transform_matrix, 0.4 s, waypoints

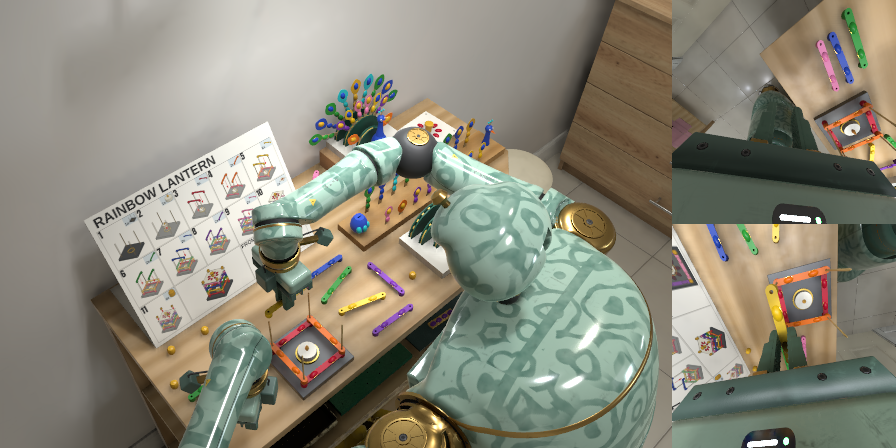R 476 89 164, 0 0 -100, -99 15 0, 11. L 378 278 131, 0 1 -100, 54 -84 0, 22. Base. Camera -29 555 1166, 42 -50 -76, -77 -64 0
right matrix: -0.150 -0.989 -0.003 0.476 -0.989 0.150 0.002 0.089 -0.002 0.004 -1.000 0.164; gripper: 0.011
left matrix: 0.839 0.544 0.002 0.378 0.544 -0.839 0.006 0.278 0.005 -0.004 -1.000 0.131; gripper: 0.022
base: 0.000 0.000 0.000

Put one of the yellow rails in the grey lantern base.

right matrix: -0.148 -0.989 0.000 0.478 -0.989 0.148 0.005 0.091 -0.005 0.001 -1.000 0.158; gripper: 0.000
left matrix: 0.840 0.542 0.001 0.378 0.542 -0.840 0.008 0.277 0.005 -0.006 -1.000 0.131
